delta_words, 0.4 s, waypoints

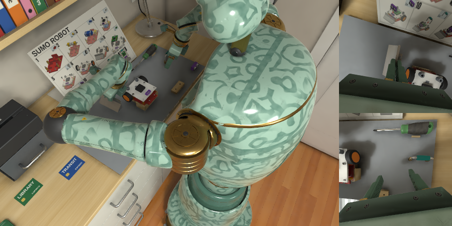R 7 804 863, -32 94 10, 31 1 95, 70. L -229 800 643, -30 94 17, 50 1 87, 4. Base. Camera 897, 0 82 58, 100 -1 0

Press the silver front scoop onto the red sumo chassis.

R right 0 L right 36 up 32 away 5 ccw 26 close 4 B500500500
